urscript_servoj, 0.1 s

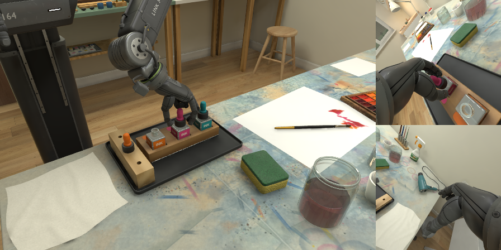R joints 127 38 -113 100 85 -68 63, 570 -142 347, 0 0 -100, 100 0 0, 81, tips 13 -10 103, 18 89 104, 3 90 105, -11 90 102, -24 88 86. L joints 99 16 -129 84 76 -81 137, 571 155 77, 0 -1 -100, -41 -91 1, 36, tips 13 -15 104, 20 -64 105, 6 -63 105, -9 -34 56, -18 -33 50. Torso joints 672. Base. Camera 1001 -169 442, -64 52 -57, 63 77 -1
servoj([2.2117, 0.6671, -1.9666, 1.7497, 1.4899, -1.1805, 1.0998]) # right
rq_move(0) # right
set_thumb([0.013, -0.010, 0.103]) # right
set_index([0.018, 0.089, 0.104]) # right
set_middle([0.003, 0.090, 0.105]) # right
set_ring([-0.011, 0.090, 0.102]) # right
set_little([-0.024, 0.088, 0.086]) # right
servoj([1.7343, 0.2788, -2.2451, 1.4650, 1.3206, -1.4071, 2.3983]) # left
rq_move(142) # left
set_thumb([0.013, -0.015, 0.104]) # left
set_index([0.020, -0.064, 0.105]) # left
set_middle([0.006, -0.063, 0.105]) # left
set_ring([-0.009, -0.034, 0.056]) # left
set_little([-0.018, -0.033, 0.050]) # left
set_torso([0.672])
set_base([0.000, 0.000, 0.0000])

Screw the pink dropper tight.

servoj([2.2132, 0.6664, -1.9653, 1.7487, 1.4921, -1.1818, 1.0987]) # right
servoj([1.7600, 0.2206, -2.2959, 1.4002, 1.4368, -1.4165, 2.4604]) # left
rq_move(140) # left
set_ring([-0.009, -0.035, 0.055]) # left
set_little([-0.017, -0.033, 0.049]) # left
set_torso([0.671])
